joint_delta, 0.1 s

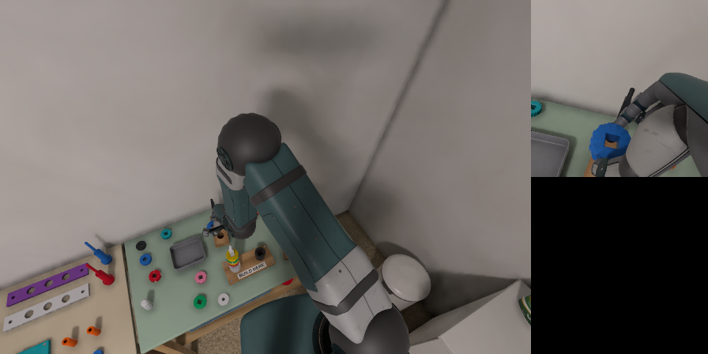R joints -32 52 124 -39 36, 470 291 237, -2 41 -91, 100 6 1, 26, tips 15 18 124, 15 74 125, 7 45 63. Torso joints 850. Base. Camera 15 164 1055, 62 -8 -78, -12 -99 0

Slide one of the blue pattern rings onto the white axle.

R506460598447500485t501511498i501489498m500500500 B500500500
